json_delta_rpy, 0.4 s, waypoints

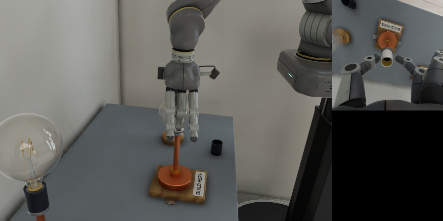R 524 268 244, 1 0 -100, -7 100 0, 42, tips 0 -33 176, 30 123 159, 0 32 178, -30 125 157. Base. Camera 542 1070 656, 2 -90 -44, -100 -4 4

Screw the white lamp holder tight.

{"arm": {"position": {"x": -0.9, "y": -0.8, "z": -0.1}, "rotation": {"roll": 0.3, "pitch": 0.4, "yaw": 51.1}, "grip": 0.28, "thumb": {"thumb_x": 0.0, "thumb_y": 0.2, "thumb_z": -0.1}, "index": {"index_x": 0.0, "index_y": 2.5, "index_z": -2.4}, "middle": {"middle_x": 0.0, "middle_y": -0.8, "middle_z": -0.1}, "ring": {"ring_x": 0.0, "ring_y": -0.3, "ring_z": 0.7}}}
